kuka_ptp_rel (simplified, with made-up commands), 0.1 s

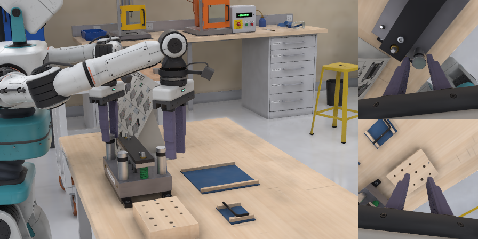R joints 109 64 -92 65 -89 107 -144, 480 -530 220, 0 0 -100, -58 -81 0, 38. L joints 97 -6 -85 92 97 -94 -117, 331 -109 143, 0 0 -100, -58 -82 0, 38. Torso joints 375. Base. Camera 307 -1744 636, 14 95 -27, 99 -16 -3

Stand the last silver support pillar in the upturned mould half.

L: PTP_REL {A1 0.74, A2 -0.13, A3 0.88, A4 -0.43, A5 0.72, A6 -0.80, A7 -0.12}
L: GRIP(44.5)
